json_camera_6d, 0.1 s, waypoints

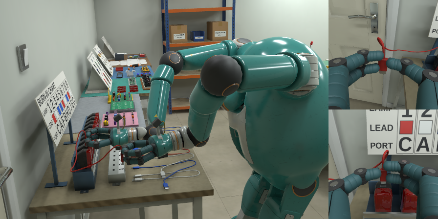R -271 102 1151, -99 6 -13, -14 -33 93, 4, tips 0 -12 129, 12 8 130, -12 11 131. L -122 129 973, -95 23 -21, -27 -25 93, 7, tips 0 13 131, 12 -8 133, -12 -13 132. Base. Camera 587, -4 -96 -29
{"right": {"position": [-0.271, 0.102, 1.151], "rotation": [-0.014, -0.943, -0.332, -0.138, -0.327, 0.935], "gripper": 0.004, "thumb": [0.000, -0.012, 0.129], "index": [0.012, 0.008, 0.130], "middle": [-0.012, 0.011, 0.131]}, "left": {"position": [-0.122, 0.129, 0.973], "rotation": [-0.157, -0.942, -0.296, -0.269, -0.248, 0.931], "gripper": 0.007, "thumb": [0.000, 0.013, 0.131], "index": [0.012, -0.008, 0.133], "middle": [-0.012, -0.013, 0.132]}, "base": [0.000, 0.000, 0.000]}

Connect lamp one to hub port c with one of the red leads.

{"right": {"position": [-0.270, 0.106, 1.152], "rotation": [-0.018, -0.937, -0.348, -0.138, -0.342, 0.929], "gripper": 0.000, "thumb": [0.000, 0.001, 0.121], "index": [0.012, -0.001, 0.124], "middle": [-0.012, -0.001, 0.124]}, "left": {"position": [-0.122, 0.129, 0.974], "rotation": [-0.158, -0.941, -0.298, -0.269, -0.249, 0.930], "gripper": 0.000, "thumb": [0.000, 0.001, 0.123], "index": [0.012, 0.004, 0.125], "middle": [-0.012, -0.002, 0.126]}, "base": [0.000, 0.000, 0.000]}
